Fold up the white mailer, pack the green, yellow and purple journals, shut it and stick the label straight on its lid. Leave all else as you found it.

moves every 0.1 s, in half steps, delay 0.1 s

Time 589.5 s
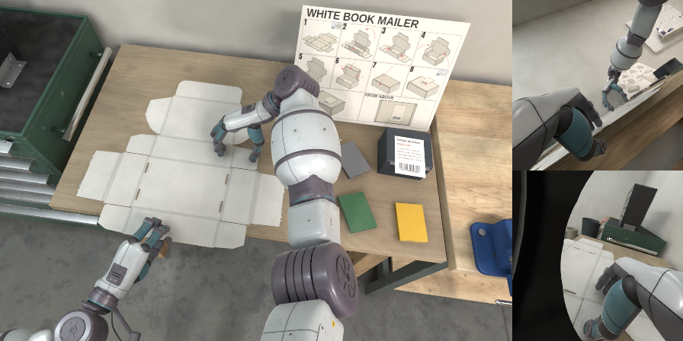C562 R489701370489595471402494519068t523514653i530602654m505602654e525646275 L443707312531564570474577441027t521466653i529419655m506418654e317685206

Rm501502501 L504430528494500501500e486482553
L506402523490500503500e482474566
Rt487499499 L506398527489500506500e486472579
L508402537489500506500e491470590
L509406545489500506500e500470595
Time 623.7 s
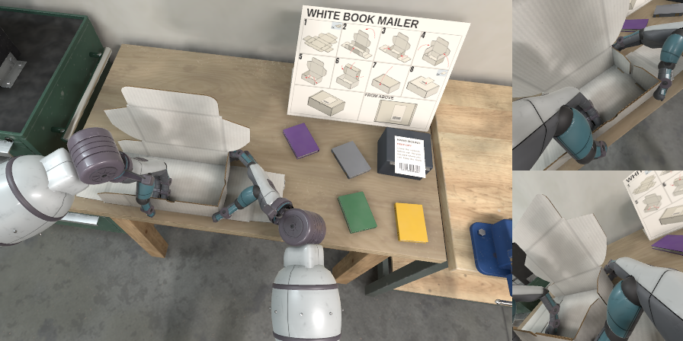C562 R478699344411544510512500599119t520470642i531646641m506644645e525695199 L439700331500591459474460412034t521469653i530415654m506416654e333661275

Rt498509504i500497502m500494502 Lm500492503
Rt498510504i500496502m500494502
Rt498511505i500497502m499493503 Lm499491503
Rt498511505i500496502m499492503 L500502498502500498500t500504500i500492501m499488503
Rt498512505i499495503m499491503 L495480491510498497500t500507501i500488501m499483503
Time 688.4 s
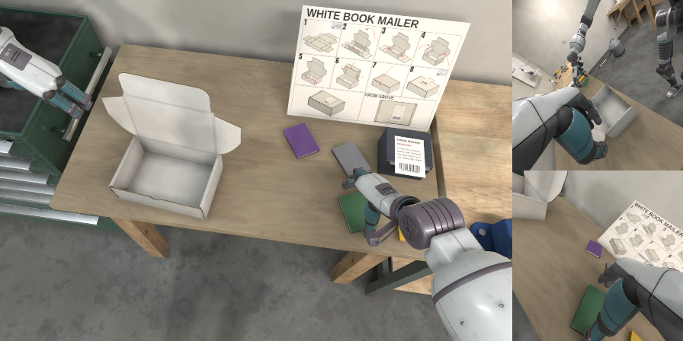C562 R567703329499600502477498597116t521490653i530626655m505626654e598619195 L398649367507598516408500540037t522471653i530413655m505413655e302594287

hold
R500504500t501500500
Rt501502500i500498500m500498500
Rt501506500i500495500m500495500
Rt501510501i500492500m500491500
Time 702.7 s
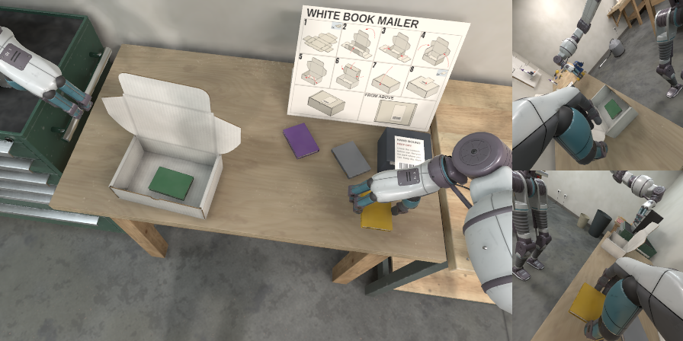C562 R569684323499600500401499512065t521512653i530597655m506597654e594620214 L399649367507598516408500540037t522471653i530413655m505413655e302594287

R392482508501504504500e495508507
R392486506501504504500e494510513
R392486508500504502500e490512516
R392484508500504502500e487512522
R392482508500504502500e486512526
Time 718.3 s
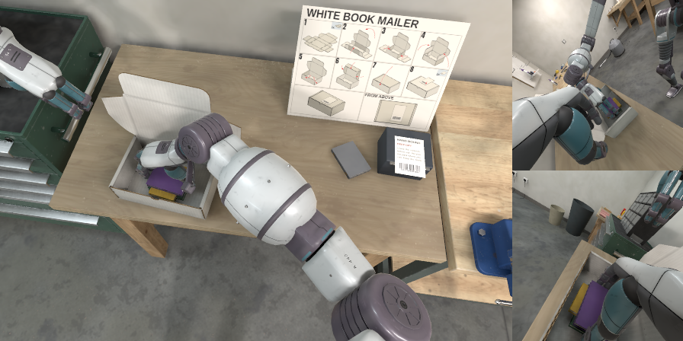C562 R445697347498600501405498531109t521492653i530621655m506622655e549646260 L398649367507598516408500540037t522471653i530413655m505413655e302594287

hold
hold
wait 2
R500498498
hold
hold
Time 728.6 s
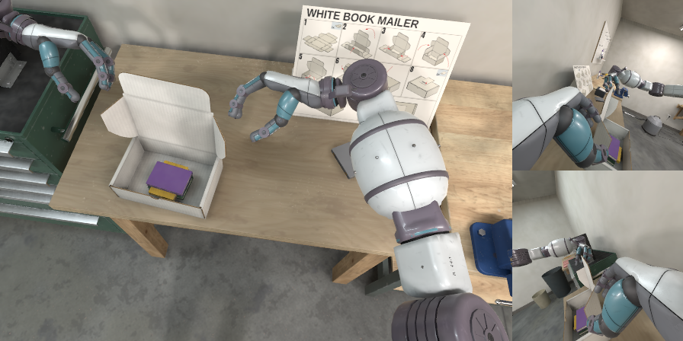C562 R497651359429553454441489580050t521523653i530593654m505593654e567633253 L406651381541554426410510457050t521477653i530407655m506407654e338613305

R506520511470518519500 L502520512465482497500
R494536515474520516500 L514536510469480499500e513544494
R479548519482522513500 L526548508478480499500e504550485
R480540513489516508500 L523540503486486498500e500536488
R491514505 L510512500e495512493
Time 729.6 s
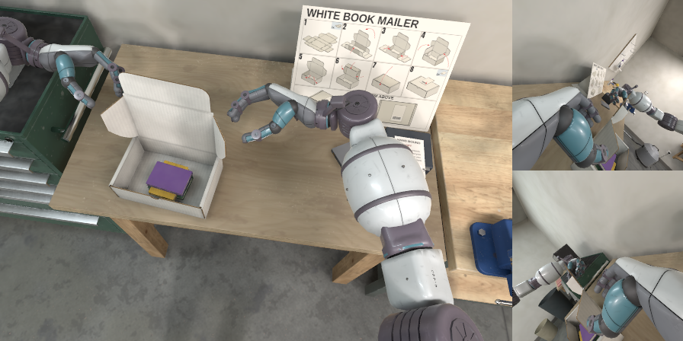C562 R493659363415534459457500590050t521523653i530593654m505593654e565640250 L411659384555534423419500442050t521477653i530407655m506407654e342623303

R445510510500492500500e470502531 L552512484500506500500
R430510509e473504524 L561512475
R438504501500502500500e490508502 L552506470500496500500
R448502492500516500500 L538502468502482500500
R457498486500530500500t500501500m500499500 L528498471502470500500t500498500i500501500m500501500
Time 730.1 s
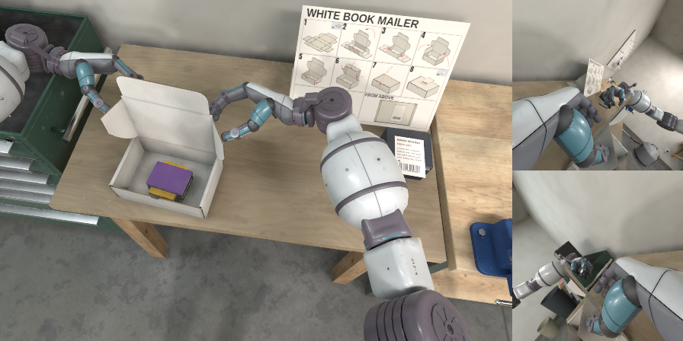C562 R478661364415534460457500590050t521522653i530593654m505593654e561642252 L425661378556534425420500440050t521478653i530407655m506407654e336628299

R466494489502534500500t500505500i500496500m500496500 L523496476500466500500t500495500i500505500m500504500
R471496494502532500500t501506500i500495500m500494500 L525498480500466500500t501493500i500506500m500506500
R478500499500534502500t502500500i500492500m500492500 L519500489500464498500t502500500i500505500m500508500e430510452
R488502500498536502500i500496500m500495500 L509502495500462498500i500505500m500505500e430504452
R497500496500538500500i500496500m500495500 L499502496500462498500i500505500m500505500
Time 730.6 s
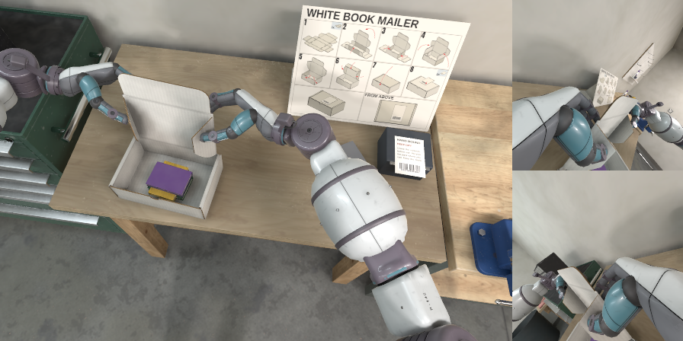C562 R472661364407534484483500599042t521524653i530586654m505586654e568644242 L430661374574535442439499421042t521476653i530413655m506414654e320631289

R499498494500538500500t501502500i499500500m501500500 L497502492500462500500t501498500i500501500m500499500
R499498494502526502500t501508500i500497500m500499500e529476477 L497500494502472500500t501493499i500502499m500500499
R499498496502512502500e502512484
Rt501507499i500496499m500498499e483540484 Lt501494500i500503499m500502500
Rt501506499i500495499m500497500e476550487
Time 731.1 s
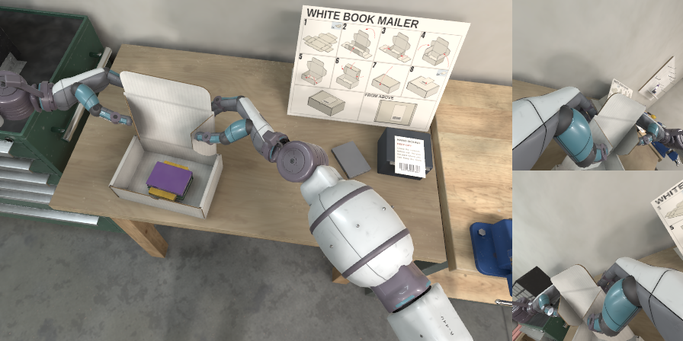C562 R471660363406534505505500600037t521526653i530585655m506583654e576641234 L430661374585535460458500409038t521474652i530416654m506416653e308631280

Rt500505499i500494499e472552488 Li500503500
Re468552487 Lt500496500i500503500m500501500
R500498500t500504500m500499500e464552487 Lt499496500i500503500m500502500
R502500500t500506499i500495499m500498499e462554488 Lt500495499i500503499
R502504500498504500500t501507499i500495499e465550485 L500504500498496500500t500495499i500504499m500502500
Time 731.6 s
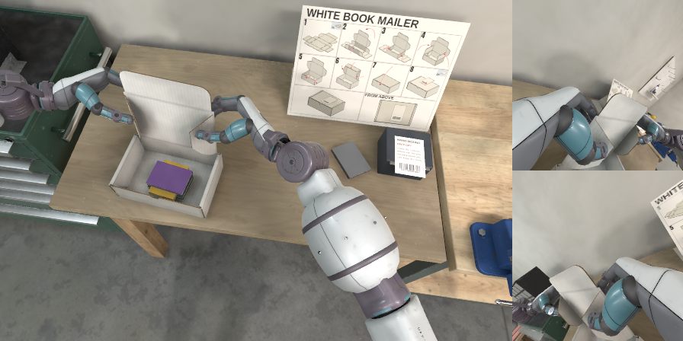C562 R471660364406534505505500600032t521529653i530581654m506580654e568654231 L430661374585535460458500409033t521471653i530418654m506418654e308631280

R498504500498518500500i500495499m500498500e489528479 L502502500500484500500t501495499i500505499m500502500
R494502499500528500500i500495499 L504500497500472500500
R490502500502526500500m500499500 L510502497500474500500t500495500m500502500
R486500504502518500500t500504500i500496500m500498500e489514494 L512502498502482500500t500494499i500504499
R489500508t500505499i500496499 L510502502500490498500t501494499i500504499m500502499
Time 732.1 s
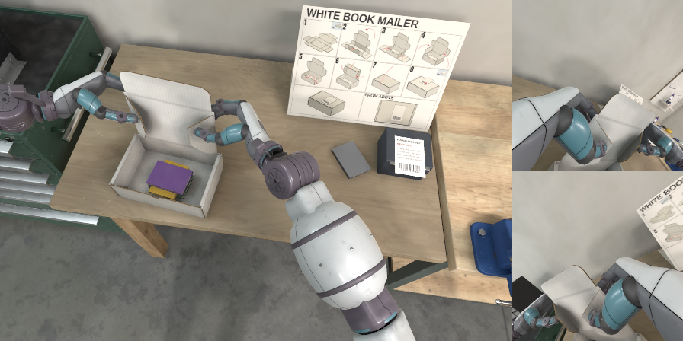C562 R471661365408534521522500598024t521534652i530577654m506578654e564662226 L432661374590535475473500404026t521467653i530422654m506421654e303629277

Rt500506499i500495499m500497499 L507502503t501495499i500504499m500502499
Rt501507499i500495499m500497499 L502502502500500500500t501495500i500504500m500502500
Rt501507499i500495499 Lt501495499i499504500m500502500
Rt501507499i500494499m500497500 Lt501494499i499505499m500503500
Rt500508498i500493498m500497500 Lt501492498i500506498m500504499
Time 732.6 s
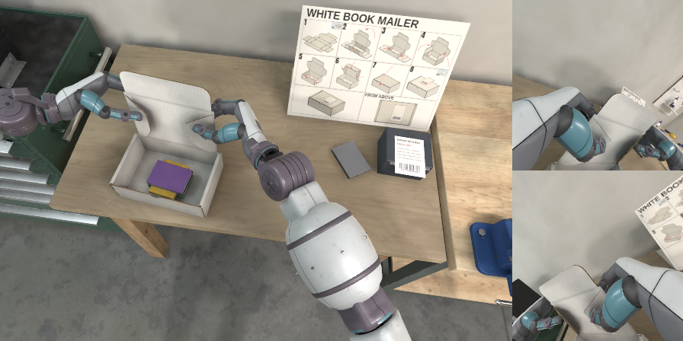C562 R470661366409534523524500597014t522539652i530573653m506574653e563662226 L433661375591534477476500403017t522462652i529426653m506425653e303629277

Rt500508498i499493498m500497500 Lt501492498i500506498
Rt500509498i499492498m500497499 Lt500492498i500506499m500503500
Rt501509498m500497499
Rt501509498i500492498m500497499 Lt500494499i500505499m500502500
Rt500505499i500494498m500498500 Lt500494499i500505499m500502500
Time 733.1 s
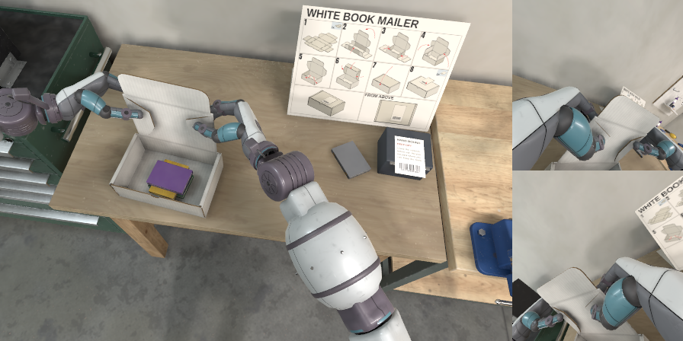C562 R470661366409534523524500597004t522544651i529569653m506569652e563662226 L433661375591534477476500403008t522457651i530430653m506429653e303629277

R500502500 Lm500502500
Rt501508498i500492498m500497500 Lt500494499i500505499m500502500
Rt501513496i500490496m500496499 L500502502t500497499i500502499m500500499
Rt501514496i500489496 L501502504t500500499i500499500m500499500
Rt501516495i499487495m501495498 L501502506t500501500m500498500
Rt501517495m501494498 L501500508500502500500t500499500i500501500m500499501
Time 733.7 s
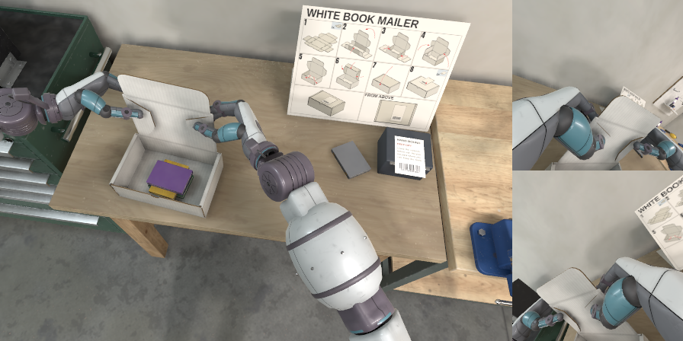C562 R470661366409534523524500597003t522545651i530568653m506567653e563662226 L433661375591534477476500403007t522457651i530430653m506430653e303629277

Rt501518494i499485494m501493497 L497498507500512500500i500500499m500499500
Rt501519494i500484494m500492497 L491498505500524500500i500500499
Rt501520493 L489496506500534500500t499501499i500496500m500497500e536510525
L491496505500538500500t499506499i500490501m500491500
Rt502522492i499483493m501492496 L497496507500538500500t499514500i500483502m500486501
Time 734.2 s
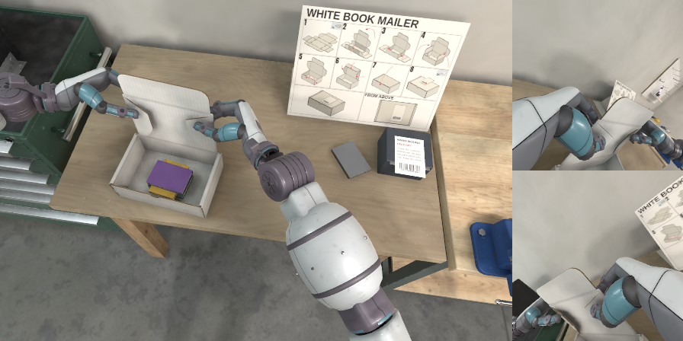C562 R470661366409534523524500597002t522545652i530568654m506567653e563662226 L431661376585535460458500409012t522460652i530428653m506427653e308632280

L501498506500538500500t500518501i500483502m500484502
Rt502524490i500482492m501491495 L499496506500540500500t500520501i500487501m500487501
L495496509500540500500t500511501i500497501m500496501
L479478521500530500500t500506500i500499500m500499500
L457456537498518500500t500499500i500498500m500497500e541458542
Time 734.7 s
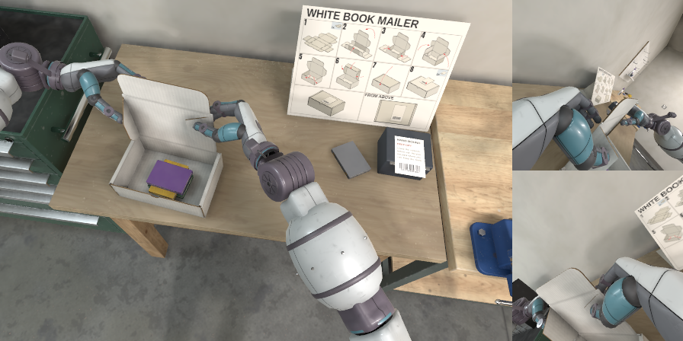C562 R470661366409534523524500597002t523545652i532567654m506566653e563662226 L429660377567534434430500429054t521483653i530409655m506410655e325632291

R500502502492502503500t500520493i497487494m500493496 L453438548501508508500i500495500m500494500
R500504502477506508500t499516495i497489496m500494497 L471436549503502520500t500497501m500495500
R501506504467508509500t499513496i498491497m500495498 L498446543504500528500t500497501
R503510506465508509500t500510497i499493498 L517466532505500534500
R503514506463508512500t500506499i500497499m500497499 L526480522506500538500
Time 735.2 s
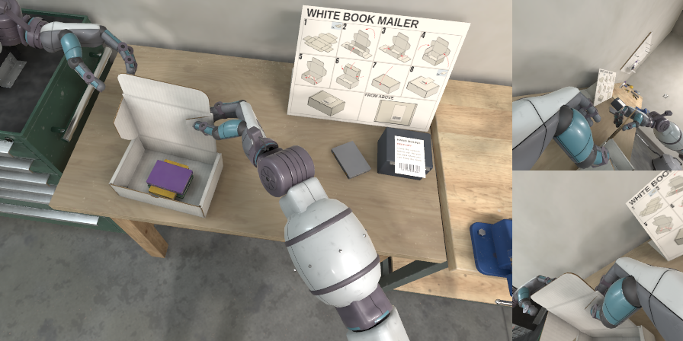C562 R470661366408533521528518594003t521544652i530566654m506568654e562663227 L422647388558544432427491432056t521481654i530405655m506404655e333618301

R503514506463508512500t500501499i500502500m500499499 L529484520508498539500
R501514504463508510500m500499499 L529486518508498539500e519436521
R500512502463508512500t500502499i500503501m500499499 L529484516508498537500e526436522
R502512502463506512500t500502499i500503500m500499499 L529484518508498537500e534440521
R502514502463506512500i500503500m500499499 L531490516508500537500e542446522
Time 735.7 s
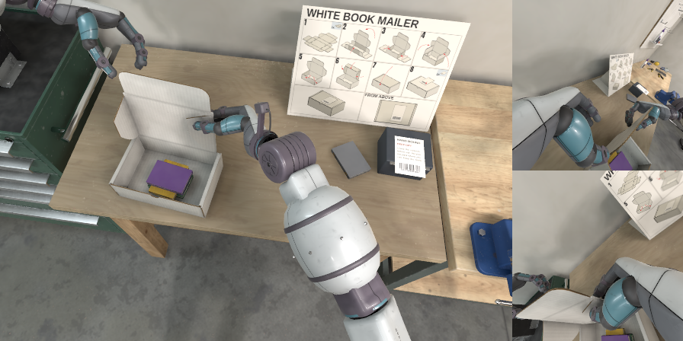C562 R471664367406528517530553579012t521538653i530568654m506572655e560661233 L429644393538566436436468430055t521480654i530405655m506404655e342599309

R500510502473506508500t501503499m500498498 L531490516508500537500e548446521
R500506500486502504500t502505498 L533486517508500537500
Rt502507498m500496498 L533486515508498537500
Rt502508498 L532490513508498539500
R500502500t502505500i500502501m500499500 L534492513508500539500
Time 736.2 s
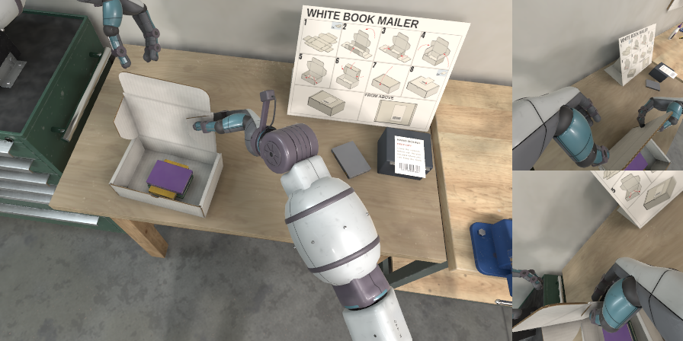C562 R471665367405526516529563572016t520536653i530570654m506574654e559661235 L436642397513579440451453427055t521480654i530405655m506404655e357586314

Rt502508499i500499500m500498499 L539492514508500537500
Rt502513497i500495498m500497498 L545496513508500537500
Rm500496498 L550496511508500539500
Rt501510498i500497499 L567502500507500533500e609472500
Rt501508498 L585510487506500525500e605484496
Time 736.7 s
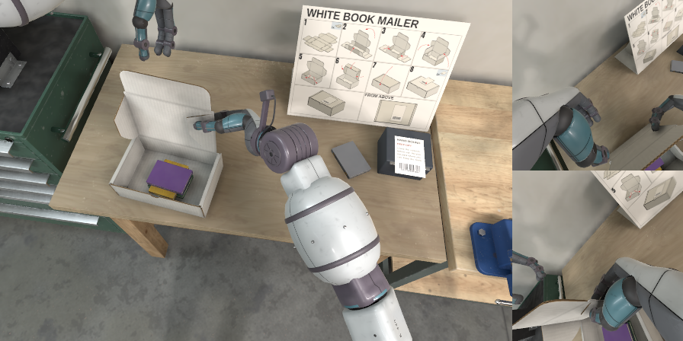C562 R471665367405526516529563572012t521538653i530566652m506575654e559661235 L446641400489582444467444424055t521480654i530405655m506404655e377579316

Rm500494498 L597518475503502518500e594498492
Rm500495499 L600524469501502508500e576510495
Rt501506499i500501501 L573518477e546508495
Rm499496499 L533506489e518502497
Rt501505499i500502501
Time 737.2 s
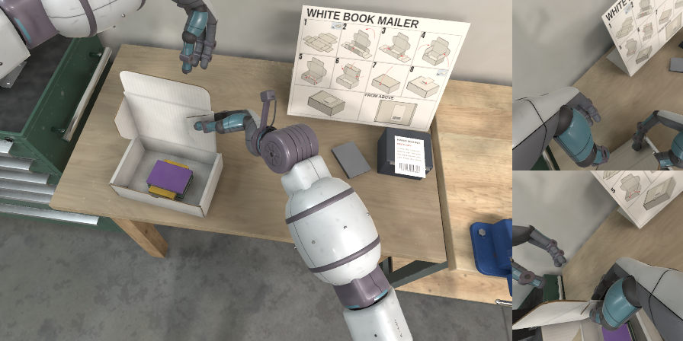C562 R471665367405526516529563572013t520538653i530567653m507575655e559661235 L467645395480582446473442423055t521480654i530405655m506404655e399578315

Rt502504499i500502500m500497499
Rt502502499i500503500m500498499
Rt502502500
Rt502501500i500502501
Rt502505499i500499500m500497499 L502502502
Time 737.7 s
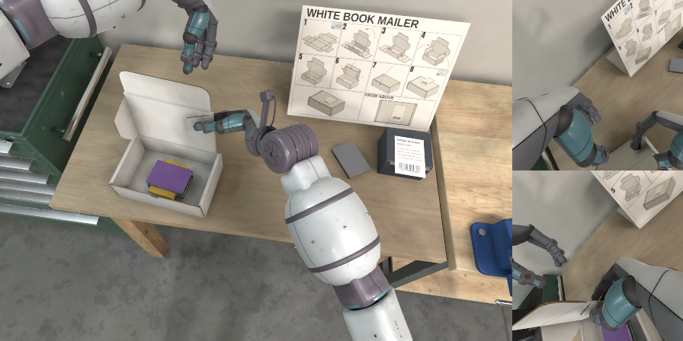C562 R471665367405526516529563572016t520537653i530570653m506575655e559661235 L467645394480582446472443423055t521480654i530405655m506404655e399578315

Rt502507498m500496498
Ri500497499
Rt501506499m500496499
Rt501507499m500495499
Rt502508498i500498499m500494498 L497500496502500500500
Ri500499500 L493496481508500499500
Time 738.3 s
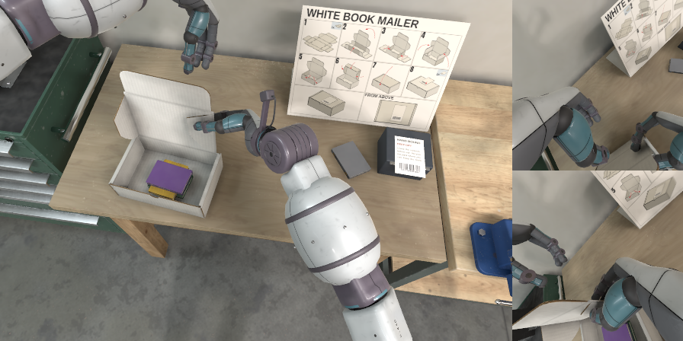C562 R471665367405526516529563572013t520538653i530568653m506575655e559661235 L467645395481582446472443423055t521480654i530405655m506404655e400578314

Rt502506499i500501500m500495498 L488490463512500496500
Rt501504500i500502501m500496499 L485486454513500494500t500502500i500498500m500498500
R498500498t501503500 L484486448515500492500
Ri500501501 L488490447513500494500t500502500i500497500m500498500e412474495
Rt501502499i500501500 L491492453507500495500t500504500i500496500m500497500e434478494
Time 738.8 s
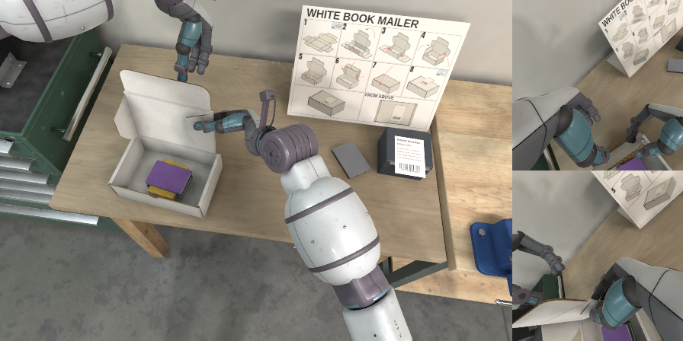C562 R471665367405526516529563572013t520538653i530569654m506575655e559661235 L465643386483588456471452417057t521481654i530404655m506403655e377573316

Ri500502500m500497498 L492500459503500495500t500503500i500498500m500498500e450488493
Rt504503499 L490508461504500497500t501507500i500496500m500496500
Rm500499499 L490510461t501508500
Rt506509499i500499500m500498499 L490518461502500500500t501509500
Rt509513498i500497499m500496499 L491524465498500500500t500509500
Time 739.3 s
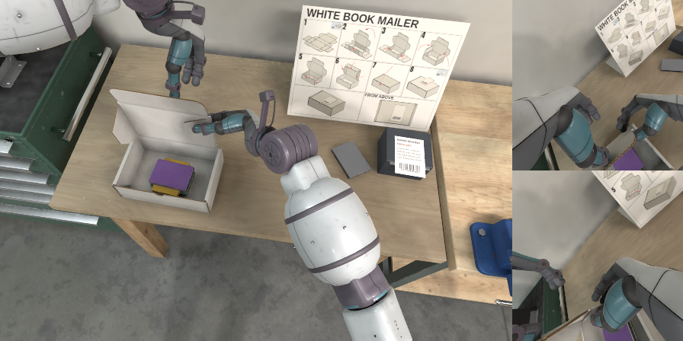C562 R471665367405526516529563572020t516532653i530571654m506575655e559660234 L462642375486591461469459414063t521482653i530399655m506399655e363569314

Rt511518497i500495498m500495498 L492530471496500501500t500508500
Rt514517497i500496499 L494538475492500501500t499508500
Ri500498500 L493544479492500503500t499508499
Rt514515498i500500501 L494536485494500503500t499498500i500503500m500504500e500510502
Rt513514498i500501500m499494498 L496520488t499495500i500504500m500505500
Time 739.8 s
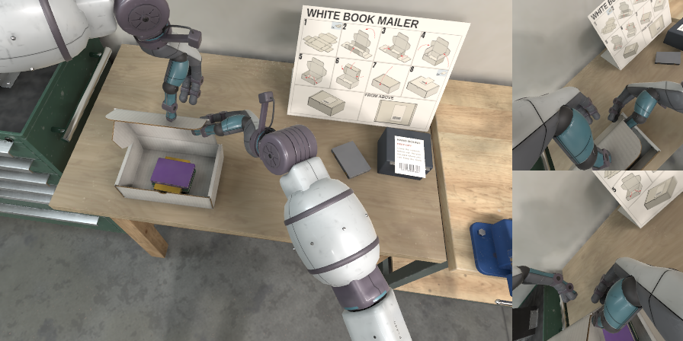C562 R470665367405526516529562573018t513532653i530566653m507576655e559661234 L460649367485589458470455416069t523487653i530398655m506398655e359573314

Rt511513498i500502500 L497506492i500505500m500505500
Rt510510499m499494498 L497504492t500495500i500504500m500503500
Rt510509499i500502501m499495498 L497504494500500500500t500498500i500502500
Lt500489499i500507499m500504499
Ri500501501 Lt501481498i500513498m500507499
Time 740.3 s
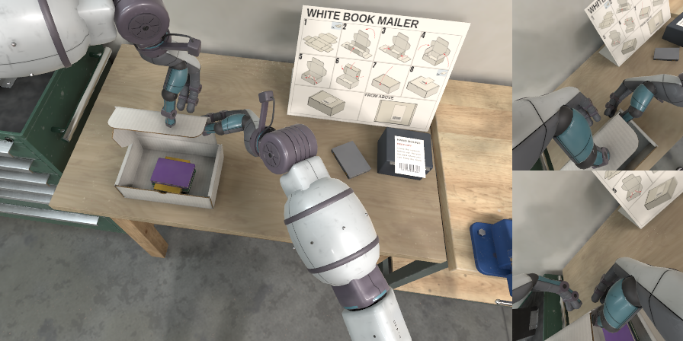C562 R471665367405526516529562573019t514533653i530568653m506577656e559661234 L459651365484589456470454417057t522481653i530404655m506404655e358572314

Rt509509499i500501500 Lm500506499
Rt508507499 Lt500504501i500495501m500497501
Ri500501500 Lt500511501i500490501m500495501
Lt500513501
Rt508509499i500499500 Lt500509500
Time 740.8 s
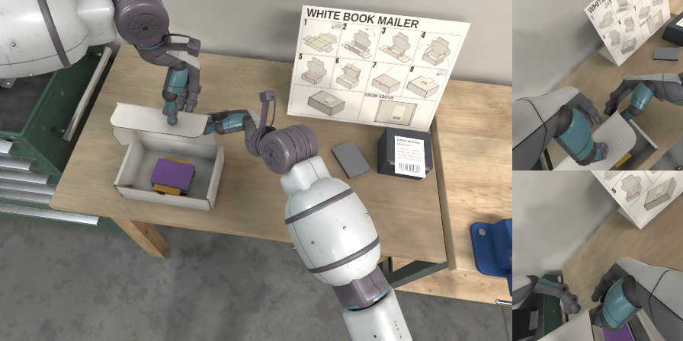C562 R471665367405526516529562572019t516533653i530570654m506576655e559661234 L459651365485589456470453417049t522476653i530408655m506406655e358573314

Rt508511498m500495498
Lt500503500
Lt500501500
Rt508509499 Lt500502500i500497500m500497500
L498502498510494498500
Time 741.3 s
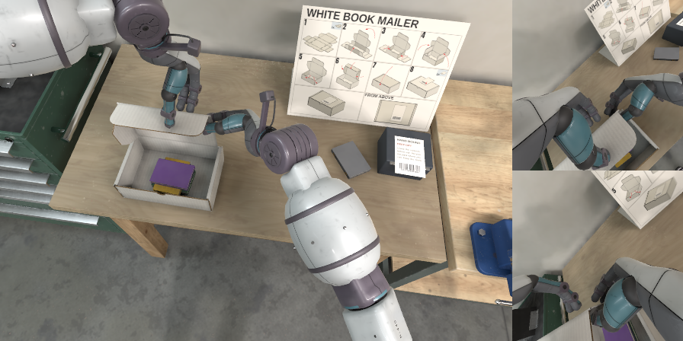C562 R471665367405526516529562572018t516534653i530569654m506576655e559661234 L459651365484589456470454417059t521484653i530405654m506405655e358573314

L497504496521488495500t500499500i500501500m500501500
L497510492521488493500t500497500i500501500m500501500
L497516490516490496500t501489499i500506499m500504499
Rt507508499i500501500m500495499 L499514494508492497500t502480498i500511499m500506499
Lt503477497i500513498m500507498
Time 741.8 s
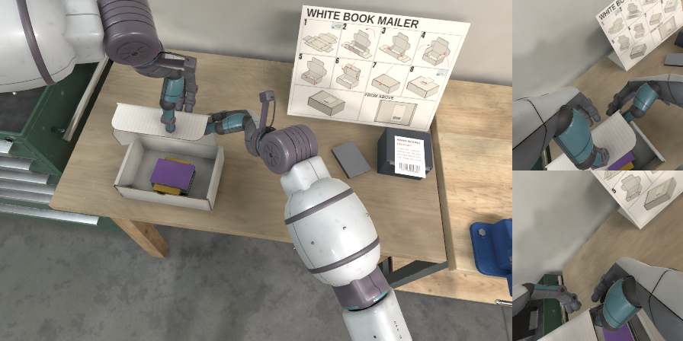C562 R471665367405526516529562573018t516534654i530569654m506577655e559661234 L459653363491594467476466409054t520480653i530407654m506405654e353571312

Rt507506499 L502504502t502502501i500496501m500498501
Rt506506499m499495498 Lt501509501i500491501
Rt506506499i500501500 Lt501513501i500490501m500495501
Lt501508501i500497500
Lt501505501
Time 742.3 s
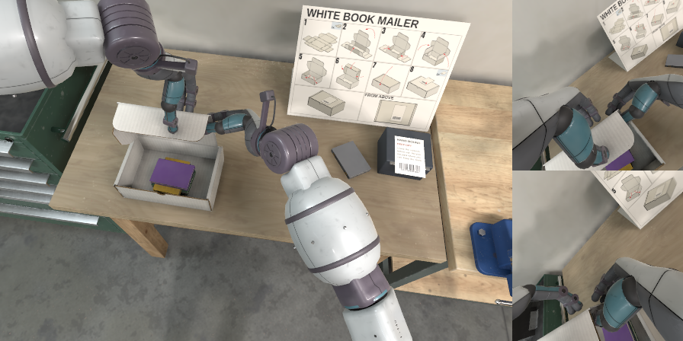C562 R471665367405526516529562572019t517534654i530570654m506577655e559661235 L459654363492594467477466409056t521480653i530404654m506405655e352572312

Rt508509499i500499500m500495498 Lt500503501i500501500
Rt506507499m500496499 Lt500501500
Rt502502500m500499500 Lt500499500
Rt500499500i500501500m500501500 Lt500498500
Ri500502500 Lt500497500
Rt501499500i500503500m500501500 Lt500496500
Rt501499500m500501500
Rt501497500i500504500m500503500 Lt500495500
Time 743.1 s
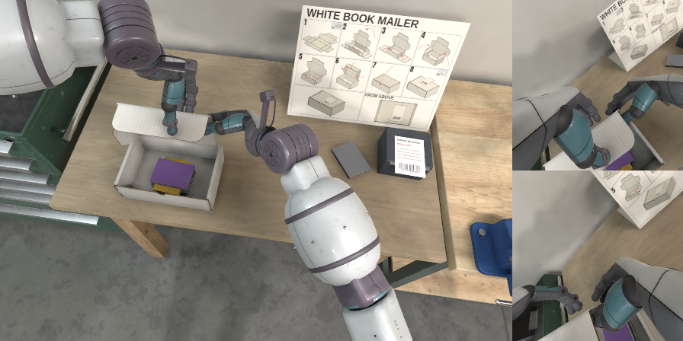C562 R471665367405526516529563572022t515532654i530571654m506578656e559661235 L459654363492594467477466409059t522484654i530404654m506404654e352572312

Rt503495499i500509500m499508499 Lt500495499
Rt506492500i500513501m499512499 Lt500494499
Rt507492499i500513501m499512498
Rt507494500m500505500
Rt506495500i500504500m500499500
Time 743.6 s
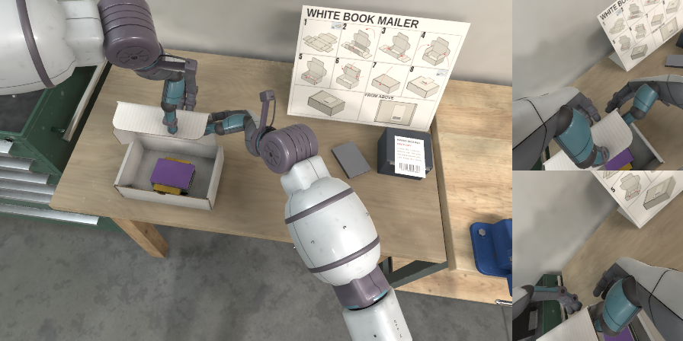C562 R471665367405526516529563572044t519525653i530586654m505592654e559661235 L459653363492594467477466409056t521480653i530404654m506404654e352572312

R504498499t506494500i500503500m500499500 Lt501496500
R519502493t506491500i500506500m500503500 L500504502502500500500
R537508490t505489500i500506500m500505500
R547512493498488498500t504490500i500505500 Lt501495500
R547514501498476498500
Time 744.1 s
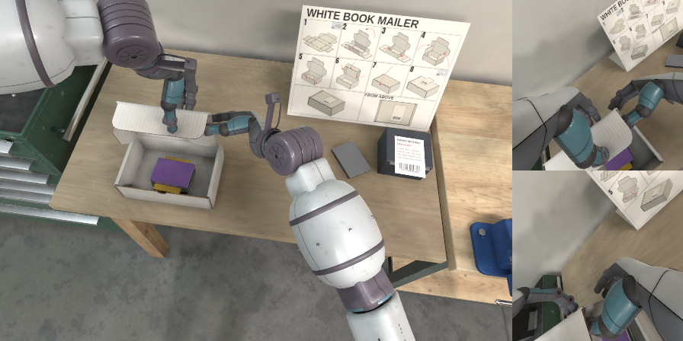C562 R475666366405526516529563572055t524518653i530593655m505593654e561660232 L459653363492594467477466409055t521480653i530404654m506404654e352572312

R542512510500468500500t498502500
R532512513502464500500t496505501i500498500m500498500
R526510514508462497500t496508501 Lt502498500
R524510513513464494500t498507500
R520512509517466491500t499505500
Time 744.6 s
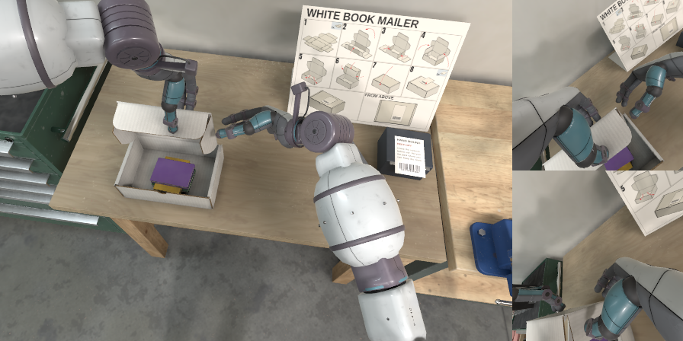C562 R485668367404527489508561579056t522517653i530594654m505594654e560656239 L459654363492594468477467409054t521478653i530404654m506404654e352572312

R515514508521468491500t500504500i500497500m500498500 L500502500
R513516508523470490500t499500500i500499500m501500500 Lt501499500
R511518508523472490500t500501500
R511516508525474490500i500501500m500501500
R509516507525474492500i500501500
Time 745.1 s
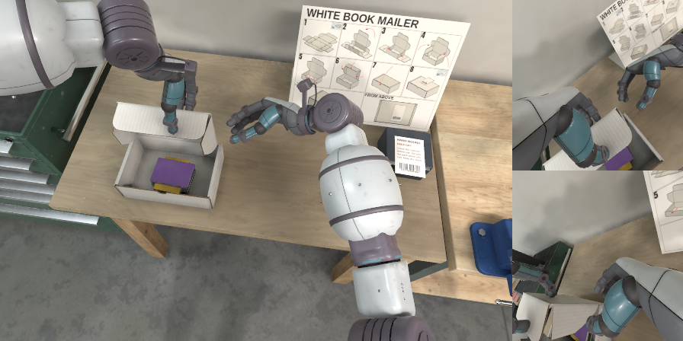C562 R490673368414540467485543589050t521522653i530592654m506593654e554653250 L459654363492594468477467409054t522479653i530404654m506404654e352572312

R509518505525472492500
R509516505527472490500
R509516507527474490500
R509518507525474490500
R509516505525472492500
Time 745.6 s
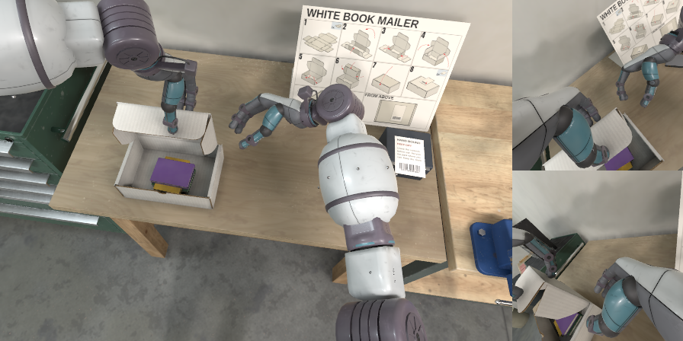C562 R492677369426554459467525591050t522523653i530593654m506593654e551651255 L459654363492594468477467409055t522479653i530404654m506404654e352572312

R505516505525472492500 Lt500499500
R503520506525472490500 Lt500499501
R501520506525472490500
R493526505525472490500
R479536505523476492500
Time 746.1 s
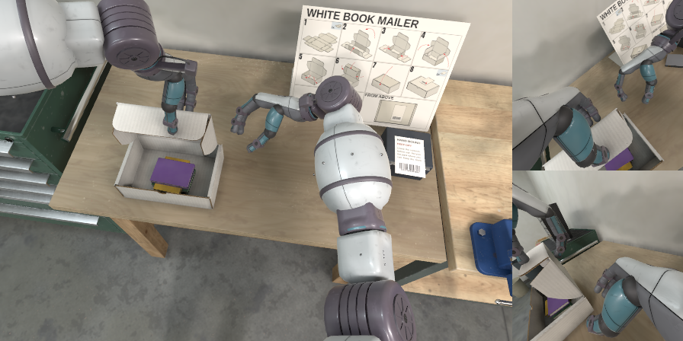C562 R495682370442569456445507583050t522523653i530593654m506593654e546648261 L459654363492594468477467409056t521480654i530404654m506404654e352572312

R451546508515484494500e470508517
R426554507508492497500e464516514 Lt501498499
R432542492
R452526477
R479512479 Lt500497499
